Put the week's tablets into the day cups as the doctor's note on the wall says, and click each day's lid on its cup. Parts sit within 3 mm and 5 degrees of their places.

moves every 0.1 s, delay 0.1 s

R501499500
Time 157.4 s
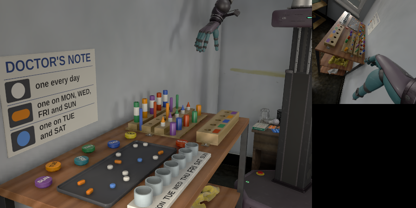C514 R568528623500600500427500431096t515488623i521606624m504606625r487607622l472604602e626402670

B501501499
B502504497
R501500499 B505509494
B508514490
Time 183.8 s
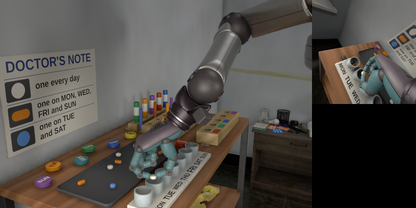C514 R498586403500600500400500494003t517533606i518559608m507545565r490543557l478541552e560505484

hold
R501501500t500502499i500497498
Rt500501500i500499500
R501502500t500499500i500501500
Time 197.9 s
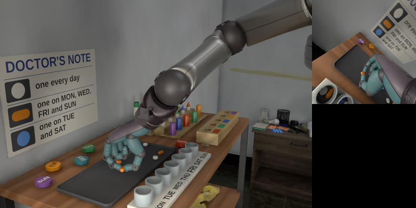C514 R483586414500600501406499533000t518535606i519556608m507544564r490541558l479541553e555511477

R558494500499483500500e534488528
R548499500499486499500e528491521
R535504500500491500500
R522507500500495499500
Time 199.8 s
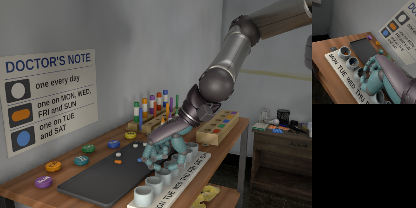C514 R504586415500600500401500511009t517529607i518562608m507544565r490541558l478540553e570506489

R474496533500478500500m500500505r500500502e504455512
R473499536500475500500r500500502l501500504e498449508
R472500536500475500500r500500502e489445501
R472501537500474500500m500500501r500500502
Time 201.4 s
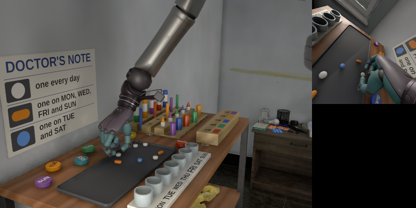C514 R472594455500600500438500421013t518527606i518567607m507543574r490540566l479539559e537473465

hold
hold
hold
Rt500505500i500496501
hold
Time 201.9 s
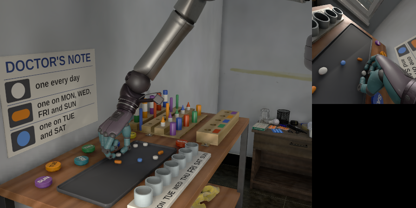C514 R472595456500600500439500421013t518527606i518567607m507543574r490540566l479539559e537473465

Ri500495500
Rt500502500i501495500
Ri501495500
Rt500502500i501495500
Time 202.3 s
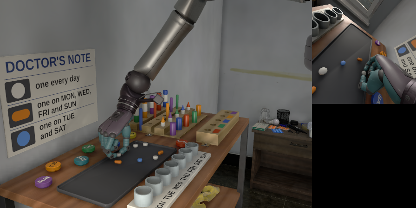C514 R472595456500600500439500421005t518532606i518561608m507543574r490540566l479539559e537473465

Rt500499500i500499500
Rt500501498i500498498m500500499r500500499l500500499
Rt500503498m500500497r500500497l500500497
Rt500505498i500497498
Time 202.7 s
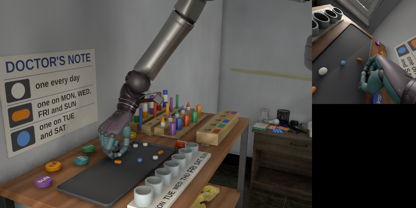C514 R472595456500600500439500421004t517532606i518558607m507543573r490540565l479539559e537473465

R502496498500501500500i501497499m500500497r500500497l500500497
R505491496500502500500t501503499m500500497r500500497
R511485491500507500500i501496499m500500497l500501498
R519481484500514500500t500502499m500500497r500500497l501501498
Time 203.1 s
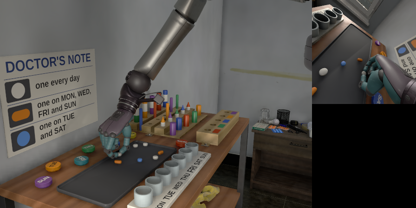C514 R473594455500600500438500422003t518533606i519559608m507543569r491540561l479540555e538470465

R528482477500520500500
R534485473500523500500i500496498m500500497r499501498l500501498
R538488471500524500500
R540491469500524500500
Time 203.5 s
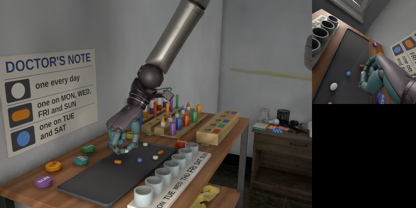C514 R479589449500600500425500434003t518533606i519559608m507543566r490540559l479541553e543462470

R540492468500524499500m500501499r500502499
R539491469500524499500e586575567
R537489470500524500500e582587549
R535488472501525501500e569584529
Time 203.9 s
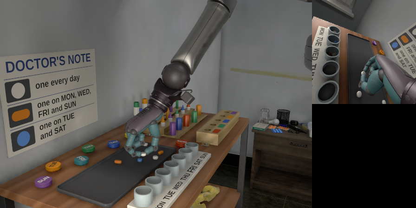C514 R492588438501600500410501456003t518533606i518559608m507544564r490542557l478541552e565473490

R533489472501525501500e550574511
R532494473501525501500e536564501
R528498476500520501500e524552495
R522503482500514501500
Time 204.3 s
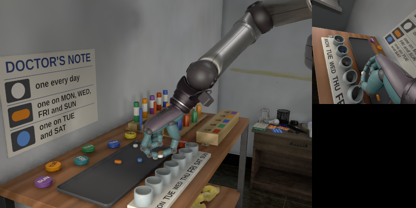C514 R503585429500600500402500482003t518533606i518559608m507544564r490543557l478541552e585498497

R514505489
hold
hold
hold
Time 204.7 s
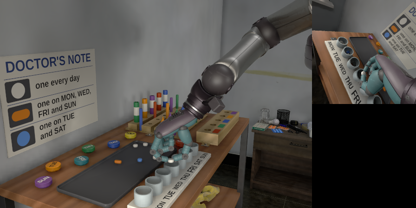C514 R509586424499600500400499494003t518533606i518559608m507544564r490543557l478541552e589508496

hold
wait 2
R501501499t500501500i501498499
R501502500t499500500i500499500
Rt500498500i500502500
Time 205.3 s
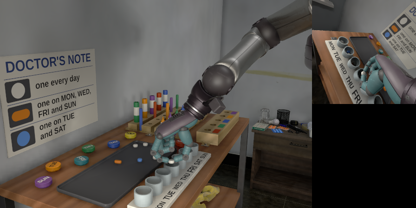C514 R509586424500600500400500494003t518533606i518559608m507544564r490543557l478541552e588508495

R501500501t500495501i499504500
R499495504500499500500t500493499i499508499m500500502r500500502l500500502
R497491510501496499500t500495500m500499506r500498504l500500503
R492491520501489499500t500498500m500500506r500500504l500498505e498464510
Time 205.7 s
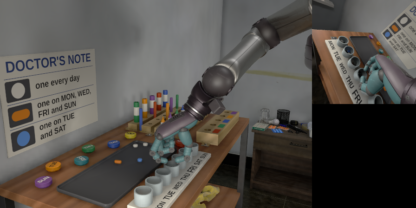C514 R509586425500600500400500494013t518527606i517565608m507544566r490542559l478541553e588506496

R489494530500481500500m499500506r500498505l500499503
R486498537500476500500m499500504r500499505
R486501540499475500500m500500503l500500502
R485505540499475500500
